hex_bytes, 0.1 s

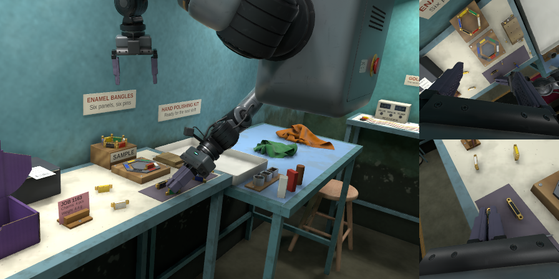R -62 410 919, -63 64 -44, -57 0 82, 7. L -198 143 1044, 8 99 12, 98 -10 18, 94. Base. Camera 436, 3 28 96, 100 -9 0

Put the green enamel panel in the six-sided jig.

80F8007F4800800800FFF800800800800800800000800800800
